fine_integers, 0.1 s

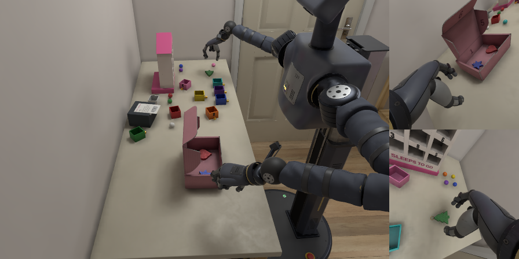R 310 -754 126, 0 0 -100, 81 -59 0, 59, tips 15 10 124, 24 84 125, 6 84 125, -10 40 66, -21 39 60. L 390 263 131, 6 -23 -97, -85 50 -18, 55, tips 15 -12 124, 24 -81 126, 6 -82 125, -10 -40 66, -21 -39 59. Base. Camera 541 875 849, -6 -79 -62, -100 9 -2
30978,-75364,12562,27996,14210,39,5942,1523,974,12444,2397,8411,12539,648,8422,12535,-993,4030,6617,-2093,3930,5960,38954,26255,13083,14930,-26701,3641,5451,1487,-1214,12450,2395,-8140,12578,582,-8191,12535,-992,-3987,6597,-2102,-3934,5949,0,0,0

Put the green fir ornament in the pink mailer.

31015,-75440,12404,28027,14147,35,6127,1526,814,12443,2396,8570,12539,646,8581,12536,-997,4035,6610,-2062,3940,5963,38941,26231,13101,14930,-26705,3640,5466,1478,-1265,12454,2393,-8157,12578,580,-8180,12535,-998,-3977,6589,-2105,-3983,5887,19,0,-2
